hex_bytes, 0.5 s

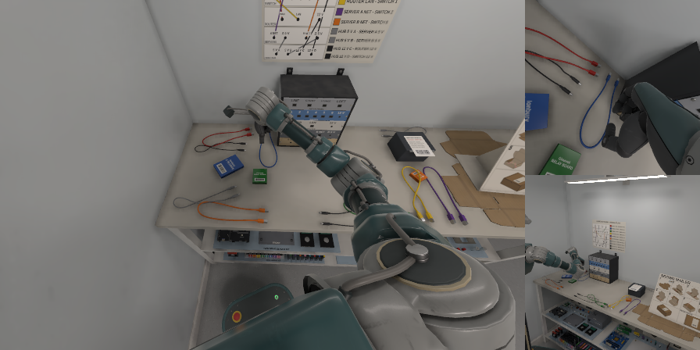R -1 509 532, 6 99 -10, 3 10 99, 10, tips 17 29 106, 18 65 108, 6 43 74, -10 40 66, -22 39 60. Base. Camera 632, 0 82 57, 100 0 0

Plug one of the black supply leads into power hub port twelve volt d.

AD8B259937257C5908E4B800800800800800800800800800800800800800800800800800800
